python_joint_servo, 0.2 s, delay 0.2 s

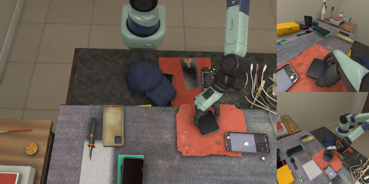R joints -89 64 -70 101 25 36 102, 520 256 22, 42 17 -89, 36 -93 0, 45, tips 14 5 125, 15 86 125, 6 45 63, -10 43 56, -22 42 51. Camera 869 3 975, -44 -1 -90, -3 100 0
arm.servo_j([-1.545, 1.123, -1.228, 1.763, 0.429, 0.635, 1.788])
arm.gripper.move(0.045)
arm.move_thumb(0.014, 0.005, 0.125)
arm.move_index(0.015, 0.086, 0.125)
arm.move_middle(0.006, 0.045, 0.063)
arm.move_ring(-0.010, 0.043, 0.056)
arm.move_little(-0.022, 0.042, 0.051)

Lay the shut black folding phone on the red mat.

arm.servo_j([-1.537, 1.141, -1.209, 1.763, 0.440, 0.617, 1.797])
arm.gripper.move(0.030)
arm.move_thumb(0.016, 0.026, 0.123)
arm.move_index(0.017, 0.065, 0.123)
arm.move_ring(-0.010, 0.043, 0.055)
